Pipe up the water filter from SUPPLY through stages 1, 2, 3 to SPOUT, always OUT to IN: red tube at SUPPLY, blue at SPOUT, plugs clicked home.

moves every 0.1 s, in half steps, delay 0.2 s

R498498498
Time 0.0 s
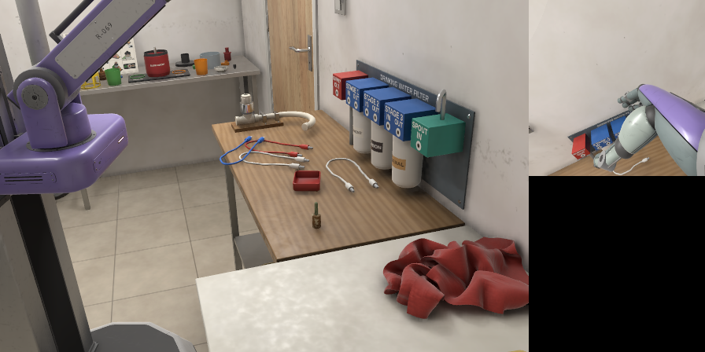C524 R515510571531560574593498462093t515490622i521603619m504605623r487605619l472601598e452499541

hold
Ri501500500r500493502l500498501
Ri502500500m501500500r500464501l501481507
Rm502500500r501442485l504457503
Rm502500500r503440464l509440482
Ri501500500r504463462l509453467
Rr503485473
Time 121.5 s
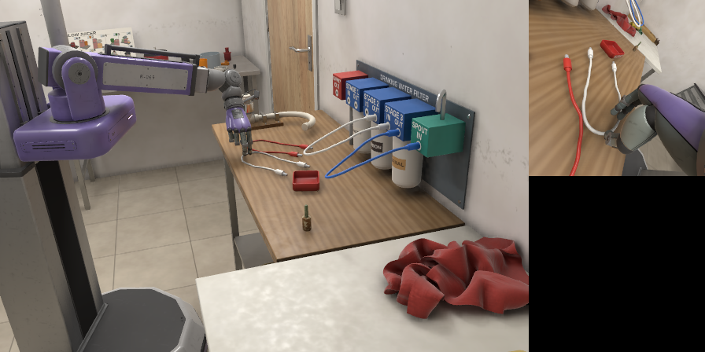C524 R474642631500600500525500403029t515525622i524570623m506570623r491532578l481532571e444585642

R505474492
R504488496
R502496498
hold
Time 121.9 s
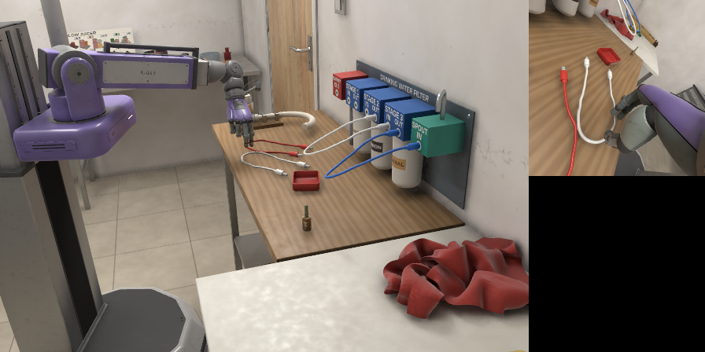C524 R476636629500600500525500403029t515525622i524570623m506570623r491532578l481532571e445581641

hold
hold
hold
R500500498
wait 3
R499498486504508494500
R502498474507516483500
R520500476514520471500
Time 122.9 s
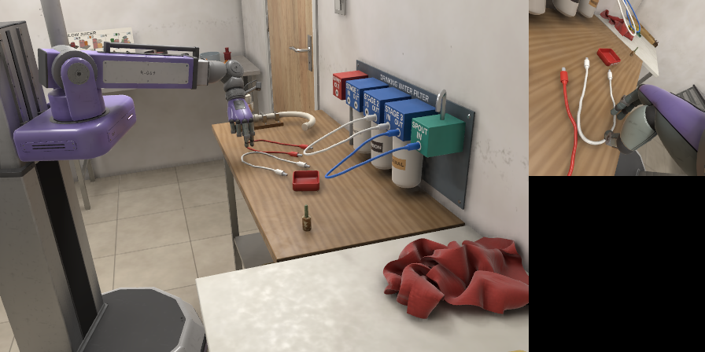C524 R476636629500600500525500403029t515525622i524570623m506570623r491532578l481532571e445581641

R539500489517522461500
R554500496520526452500
R558500497522526450500
R555502492524528450500
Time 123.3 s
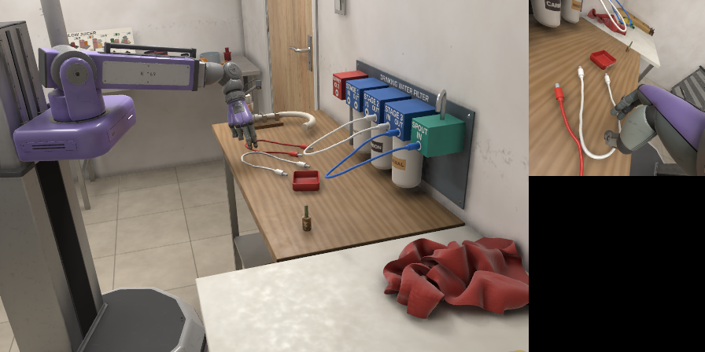C524 R481636625520598507512505401029t515525622i524570623m506570623r491532578l481532571e443581636

R551502482526532454500
R537500459528540470500
R521500436527546486500
R504498425524548502500
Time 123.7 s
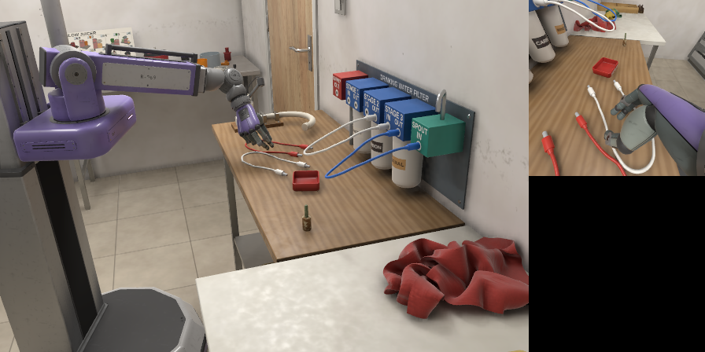C524 R495636623558580515492523403029t515525622i524570623m506570623r491532578l481532571e445585630

R494498428521546514500
R507496443513542533500
R525496460506536548500
R532494469501532556500
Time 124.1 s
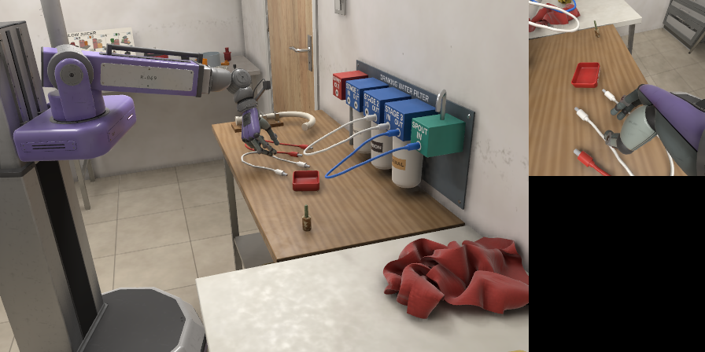C524 R496636610560579509463538415029t515525622i524570623m506570623r491532578l481532571e451582621

R526496470499528558500
R520498468498526552500
R513498467497522542500
R506500469496516528500
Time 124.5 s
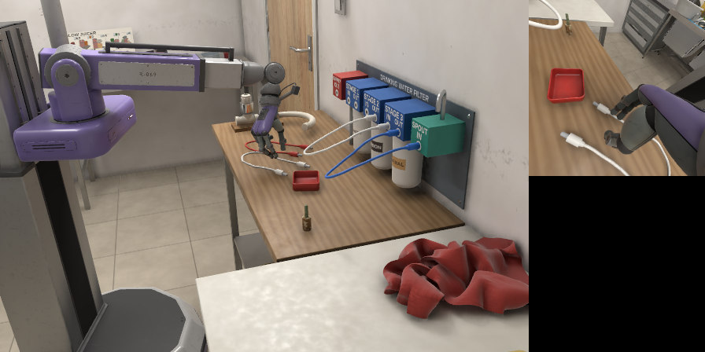C524 R500636602528596499432519429029t515525622i524570623m506570623r491532578l481532571e479579617

R500502476499512514500
R499500486
R500500494500502502500
hold
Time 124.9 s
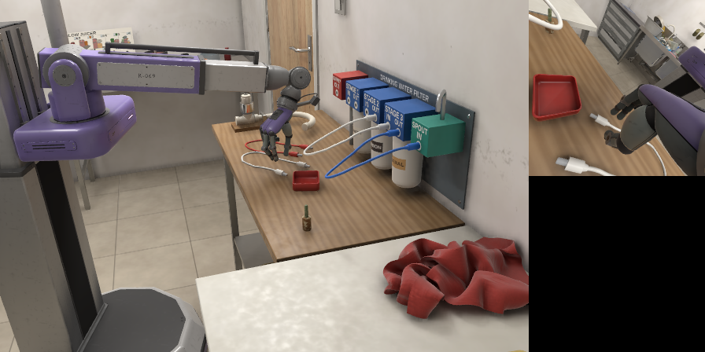C524 R501636595506600496420502439029t515525622i524570623m506570623r491532578l481532571e494582612

R498498498
hold
hold
hold
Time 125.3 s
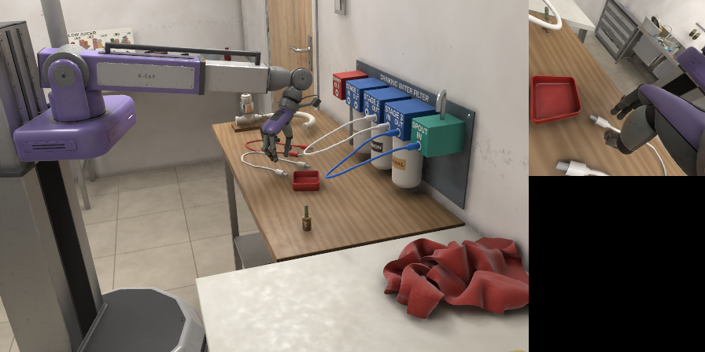C524 R501636595505600496420502440029t515525622i524570623m506570623r491532578l481532571e494582612

R495510490498502500500
R489522485498504502500
R489534485498504502500
R493538491
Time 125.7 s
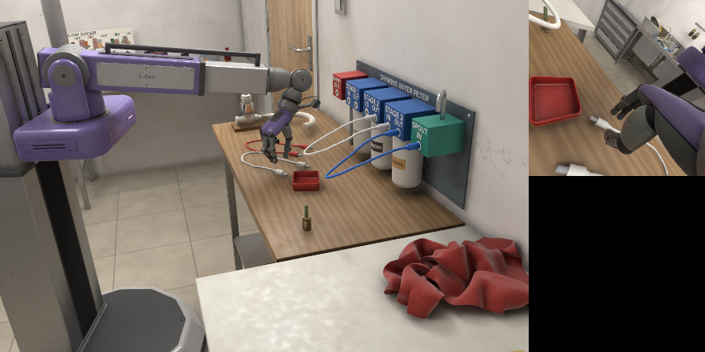C524 R500639593504600495419500441029t515525622i524570623m506570623r491532578l481532571e494584611

R498534494
R498526496
R498516498
R498510500
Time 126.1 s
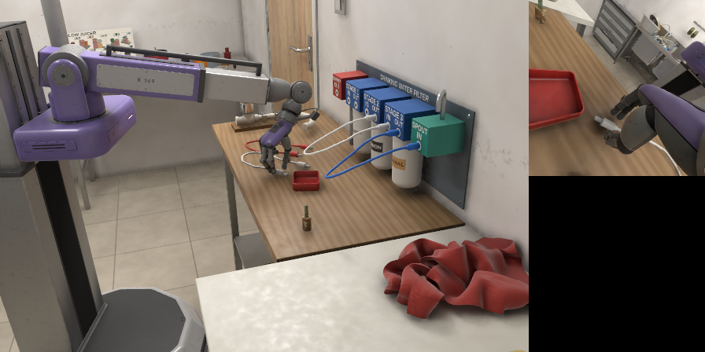C524 R499646592504600495419500441029t515525622i524570623m506570623r491532578l481532571e494591610

hold
hold
Rt500504500i500497500m500497500
Rt500505500i500495500m500496500
Rt500505500i500495500
